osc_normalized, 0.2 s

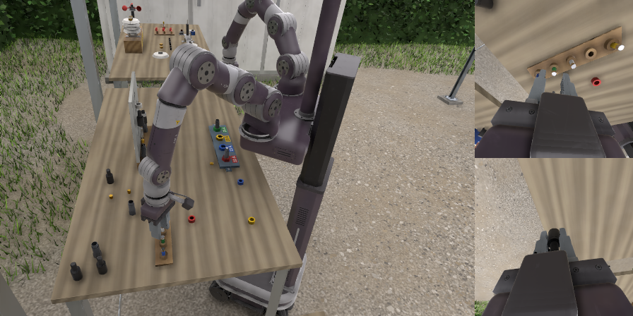R 420 -380 130, -1 0 -100, 86 51 -1, 24. L 211 559 78, 1 0 -100, 0 -100 0, 32. Base. Camera -189 1074 815, 27 -76 -59, -92 -39 8

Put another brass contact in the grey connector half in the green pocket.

[0.000, 0.000, 0.000, 0.000, 0.000, 0.000, 0.71, -0.001, 0.007, -0.009, 0.000, 0.000, 0.000, 0.31, 0.000, 0.000, 0.000]
